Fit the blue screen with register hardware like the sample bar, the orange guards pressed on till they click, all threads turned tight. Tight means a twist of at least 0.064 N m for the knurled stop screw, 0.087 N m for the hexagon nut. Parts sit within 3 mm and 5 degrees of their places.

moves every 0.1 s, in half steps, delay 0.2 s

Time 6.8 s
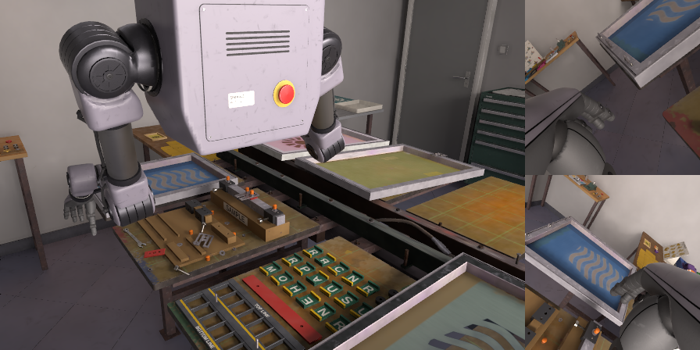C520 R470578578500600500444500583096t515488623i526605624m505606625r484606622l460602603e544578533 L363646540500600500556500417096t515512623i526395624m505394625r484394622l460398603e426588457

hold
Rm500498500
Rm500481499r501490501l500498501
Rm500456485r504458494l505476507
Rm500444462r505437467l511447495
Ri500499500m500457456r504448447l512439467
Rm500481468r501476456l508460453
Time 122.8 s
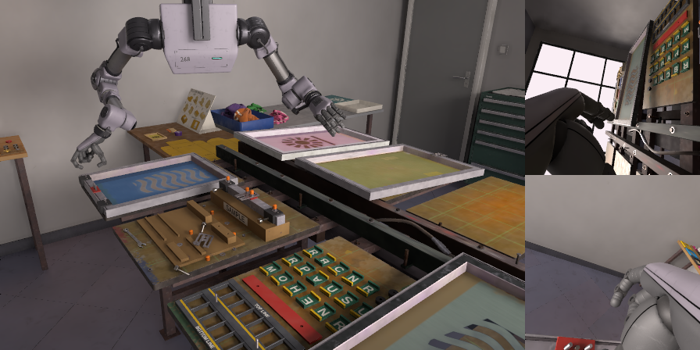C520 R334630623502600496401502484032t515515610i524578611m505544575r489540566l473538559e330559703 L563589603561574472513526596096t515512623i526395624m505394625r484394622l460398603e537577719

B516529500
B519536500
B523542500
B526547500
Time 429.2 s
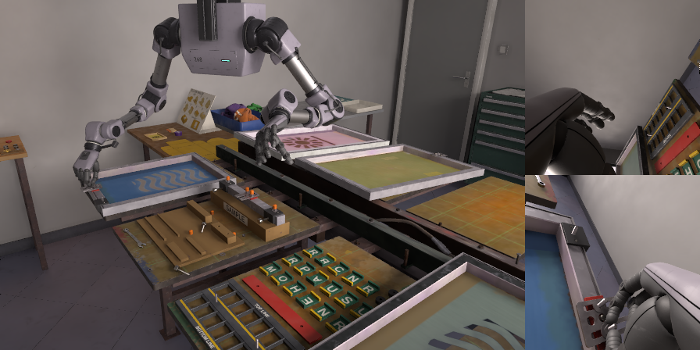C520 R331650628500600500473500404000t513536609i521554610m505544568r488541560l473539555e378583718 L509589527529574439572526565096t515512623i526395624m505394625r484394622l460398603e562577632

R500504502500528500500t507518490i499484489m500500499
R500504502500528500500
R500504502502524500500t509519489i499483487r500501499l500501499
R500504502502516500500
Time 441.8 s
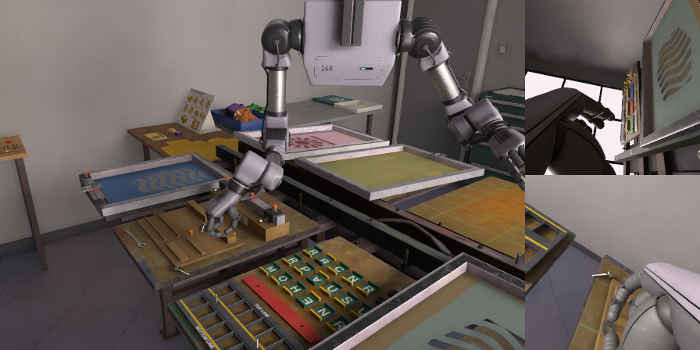C520 R469642514500600500410500457004t515532608i522557609m505544565r488541558l473539553e512596604 L661589485548574453545526586096t515512623i526395624m505394625r484394622l460398603e675577602

B499499500
B496492500
B489481500
B481467499
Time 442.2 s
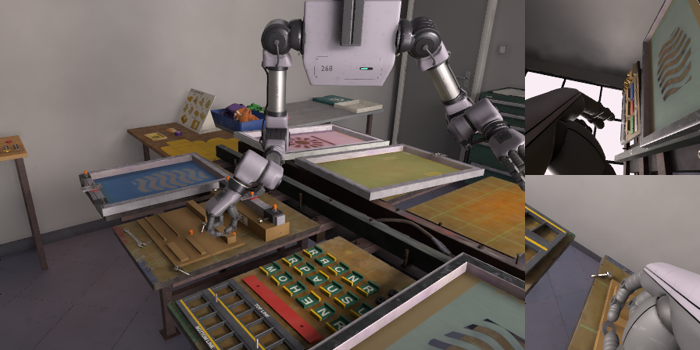C520 R469642515500600500410500457004t515532608i522557609m505544565r488541557l473539552e512596604 L661589485548574453545526586096t515512623i526395624m505394625r484394622l460398603e675577602

B474456499
B470450499
B469448500
B471451500
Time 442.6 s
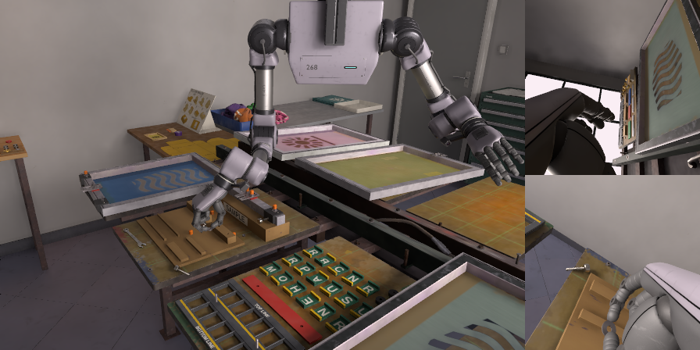C520 R456642524500600500409500457004t515532608i522557609m505544565r488541557l473539552e502596612 L647589494548574453545526585096t515512623i526395624m505394625r484394622l460398603e664577610

B476459499
B483470499
B491484500
hold
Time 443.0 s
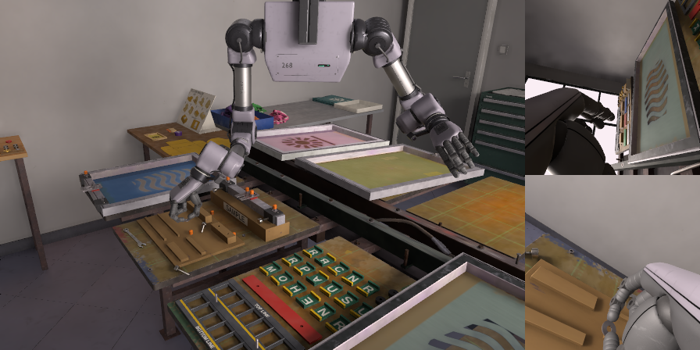C520 R438642538500600500409500458004t515532608i522557609m505544565r488541557l473539552e483596626 L629589508548574452545526585096t515512623i526395624m505394625r484394622l460398603e645577624

hold
hold
hold
hold
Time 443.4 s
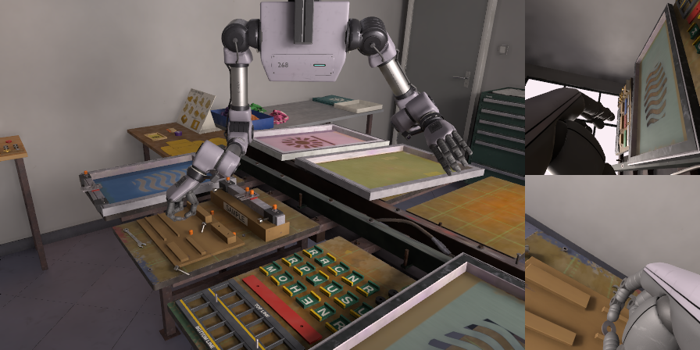C520 R436642539500600500409500458004t515532608i522557609m505544565r488541557l473539552e479596629 L628589509548574452545526585096t515512623i526395624m505394625r484394622l460398603e641577627

hold
R481498512500506500500
R459498526500512500500
R434496544500518500500
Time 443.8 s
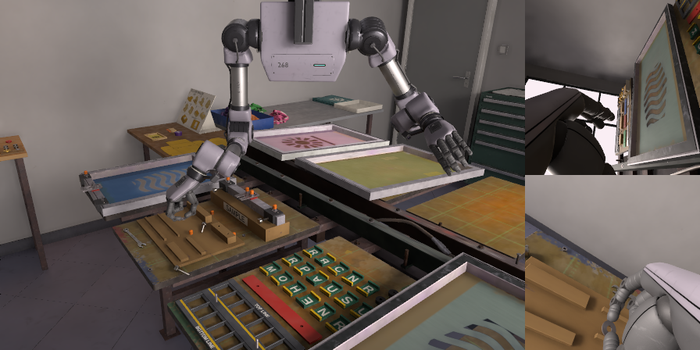C520 R436642539500600500409500458004t515532608i522557609m505544565r488541557l473539552e479596629 L627589509548574452545526585096t515512623i526395624m505394625r484394622l460398603e642577626

R421496555500522498500
R410496560500526498500t501505498i499496499m500500499r500501500l500501500
R404494564500530498500
R406494564500530498500
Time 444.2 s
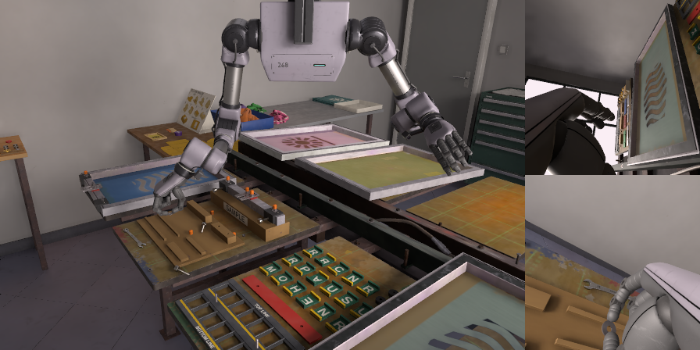C520 R422641549501600500404501471004t515532608i522557609m505544565r488541557l473539552e467594635 L627589509548574452545526585096t515512623i526395624m505394625r484394622l460398603e642577626

R406494564500528498500
R404494564500528500500
R404494564500528500500
R404494566500528498500
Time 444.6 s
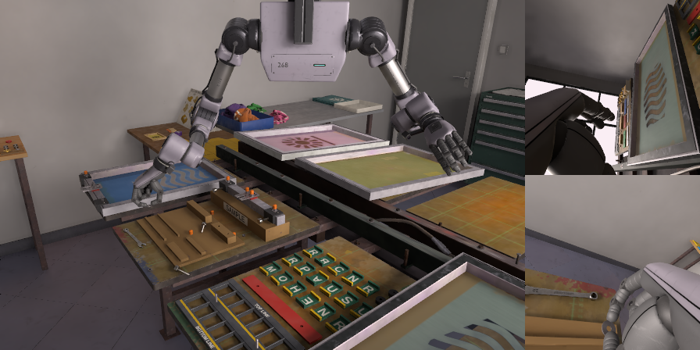C520 R402640562503600499400503491004t515532608i522558610m505544564r488542557l472540552e444585645 L627589509548574452545526585096t515512623i526395624m505394625r484394622l460398603e642577626

R404494566502528498500
R402494565502530500500
R404494564500528500500
R404494566500528498500
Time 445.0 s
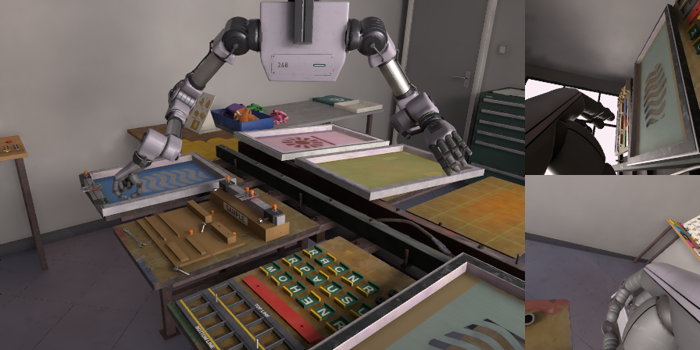C520 R382639575503600499401503511004t515532608i522558610m505544564r488542557l472540552e423568651 L627589509548574452545526585096t515512623i526395624m505394625r484394622l460398603e642577626

R406494564500528498500
R410494558500528498500
R423498551500524500500
R444510537500516500500
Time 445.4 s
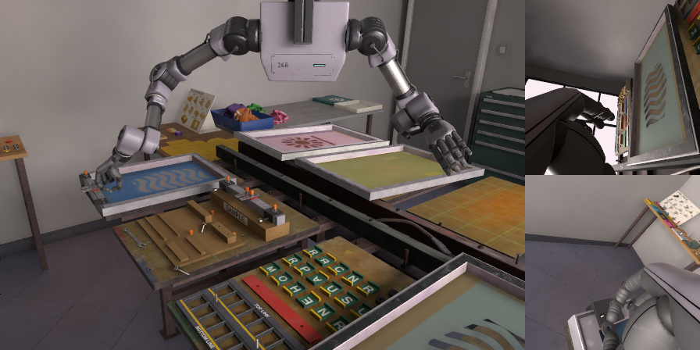C520 R363638588504600498405505531004t515532608i522558610m505544564r488542557l472540552e407548650 L627589509548574452545526585096t515512623i526395624m505394625r484394622l460398603e642577627

R474524520
R495522506502502500500
R500510502
hold
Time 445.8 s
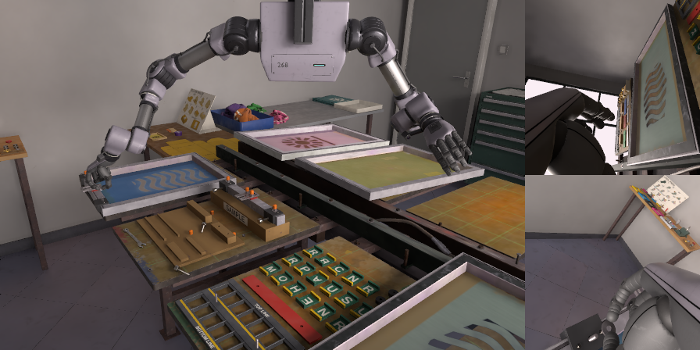C520 R353641595505600497409505540004t515532608i522558610m505544564r488542557l472540552e405546649 L627589509548574452545526585096t515512623i526395624m505394625r484394622l460398603e642577627

hold
hold
hold
R502500498
hold
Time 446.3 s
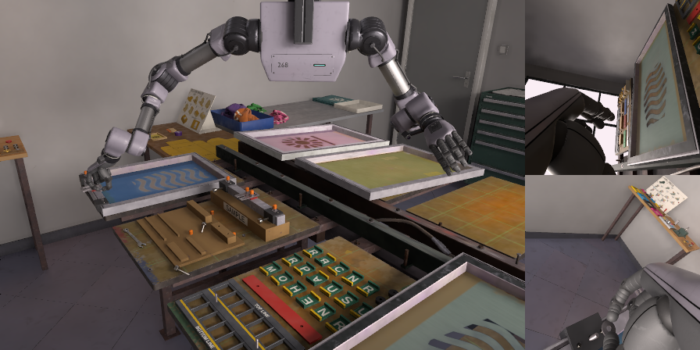C520 R353641595504600498409505540004t515532608i522558610m505544564r488542557l472540552e407549649 L627589509548574452545526585096t515512623i526395624m505394625r484394622l460398603e641577627

R502498498
hold
hold
hold
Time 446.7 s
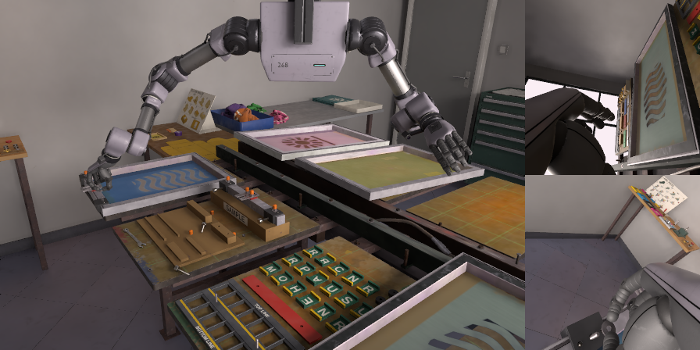C520 R354641595504600498409504540004t515532608i522558610m505544564r488542557l472540552e407549649 L627589509548574452545526585096t515512623i526395624m505394625r484394622l460398603e641577627

R500512498501500510500
R502520496502500518500
R506526497503502514500
R502518498
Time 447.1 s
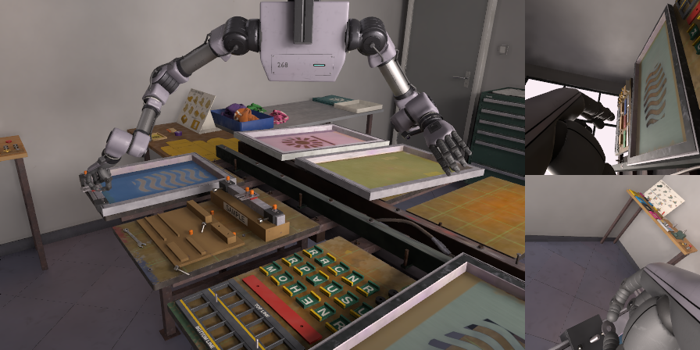C520 R353642594500600498408500540004t515532608i522558610m505544564r488542557l472540552e408551649 L627589509548574452545526585096t515512623i526395624m505394625r484394622l460398603e641577627

R498512500
R500510502
hold
hold
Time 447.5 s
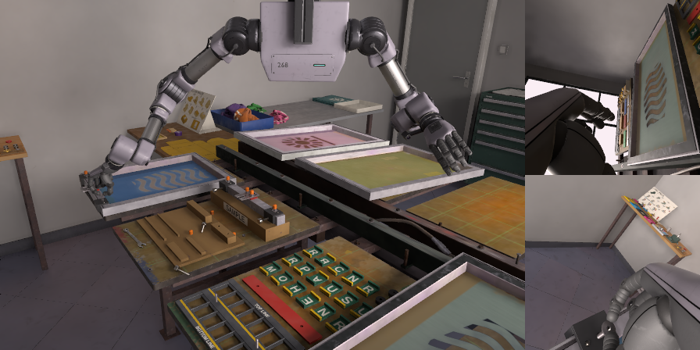C520 R354646594495600500409496541004t515532608i522558610m505544564r488542557l472540552e414560649 L627589509548574452545526585096t515512623i526395624m505394625r484394622l460398603e641577627

hold
R500502500
R500506500
R502510500
R502512500
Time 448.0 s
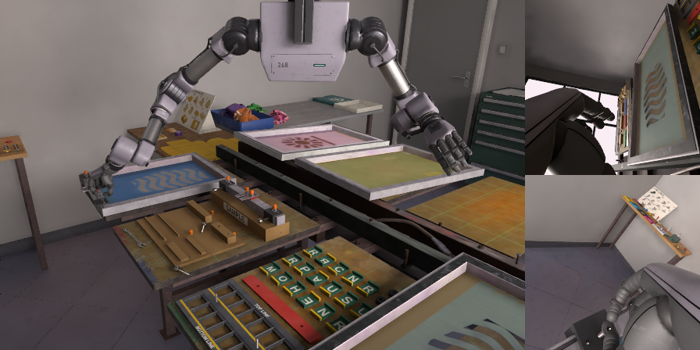C520 R353646594495600500409496541004t515532608i522558610m505544564r488542557l472540552e415561648 L627589509548574452545526585096t515512623i526395624m505394625r484394622l460398603e641577627

R500518500
R500522498
hold
R500506500
